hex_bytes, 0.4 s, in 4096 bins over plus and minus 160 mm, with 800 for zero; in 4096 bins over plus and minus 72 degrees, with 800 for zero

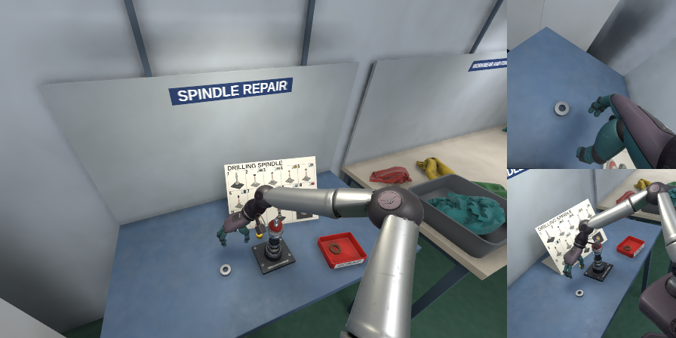R -69 671 464, 1 100 0, -100 1 -8, 67, tips 15 6 124, 24 87 125, 7 88 125, -10 41 66, -21 40 59. Base. Camera 765, 0 58 81, 100 0 0

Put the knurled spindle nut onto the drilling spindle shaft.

A5B99BA227F98067AF4F1800800800800800800800800800800800800800800800800800800
